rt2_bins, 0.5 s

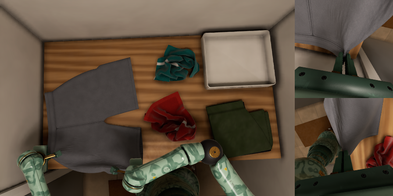R 357 117 980, 0 0 -100, 98 -21 0, 3. L 505 517 904, 3 10 -99, -98 19 -1, 9. Base. Camera 506 34 2025, 14 -3 -99, -24 -97 0

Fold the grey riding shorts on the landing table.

0 129 130 128 128 128 128 245 129 130 126 128 128 128 245 128 128 128
